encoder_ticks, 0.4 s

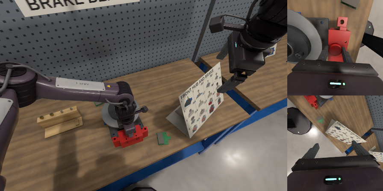R joints 154 52 -122 121 -82 27 -107, 444 -235 521, 29 0 -96, 94 -19 28, 110. L joints 86 21 -116 94 -63 -6 -88, 434 73 136, 0 0 -100, -94 -33 0, 44. Torso joints 932. Base. Head 0 50. Camera 134 -1 787, 63 0 -77, 0 -100 0
3803,2643,655,3421,1112,2352,834,110,3025,2289,730,3122,1332,1979,1048,44,932,0,0,2048,2048,2621

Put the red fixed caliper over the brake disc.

3804,2644,656,3423,1112,2352,835,110,3031,2292,733,3112,1329,1991,1036,34,932,0,0,2048,2048,2621
